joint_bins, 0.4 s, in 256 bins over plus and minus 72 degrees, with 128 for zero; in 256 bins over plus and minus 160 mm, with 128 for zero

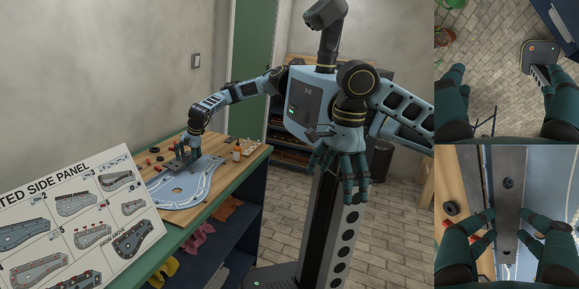R joints 49 57 -65 113 -130 90 96, 462 -273 875, 20 -19 -96, -69 67 -28, 31, tips 19 -22 131, 19 25 131, -19 24 131, -19 -23 131. L joints 104 107 -73 130 -73 115 -63, 272 410 1123, 0 0 -100, 0 -100 0, 112, tips 19 66 131, 19 -66 131, -19 -66 131, -19 66 131. Torso joints 724. Base. Camera 699 900 1444, -28 -88 -38, -96 28 5

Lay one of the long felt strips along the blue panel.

127 127 127 126 126 126 128 36 128 128 128 128 128 128 128 128 128 128 128 128 128 128 128 128 128 128 128 255 128 128 128 128 128 128 128 128 128 128 128 128 128 128 128 128
